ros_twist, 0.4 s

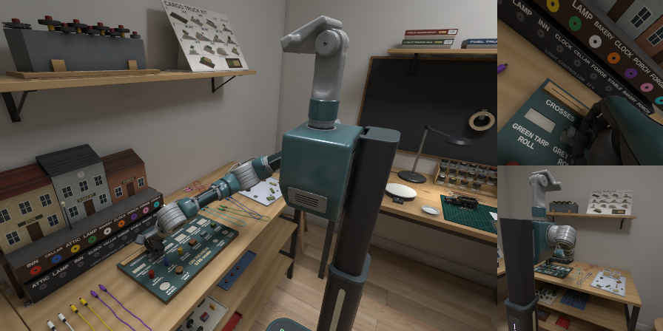R 509 252 29, 0 -1 -100, 100 -3 0, 4, tips 17 33 106, 18 59 108, 7 45 64, -10 42 57, -22 41 52. Base. Camera -118 651 680, 48 -78 -40, -85 -53 2

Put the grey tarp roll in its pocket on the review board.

twist: {linear: {x: -0.002, y: -0.002, z: -0.004}, angular: {x: 0.00, y: 0.00, z: 0.00}}
gripper: {position: 0.000}
thumb: {thumb_x: 0.000, thumb_y: 0.000, thumb_z: 0.000}
index: {index_x: 0.000, index_y: 0.000, index_z: 0.000}
middle: {middle_x: 0.000, middle_y: 0.000, middle_z: 0.000}
ring: {ring_x: 0.000, ring_y: 0.000, ring_z: 0.000}
little: {little_x: 0.000, little_y: 0.000, little_z: 0.000}
cmd_vel: {linear: {x: 0.000, y: 0.000}, angular: {z: 0.000}}
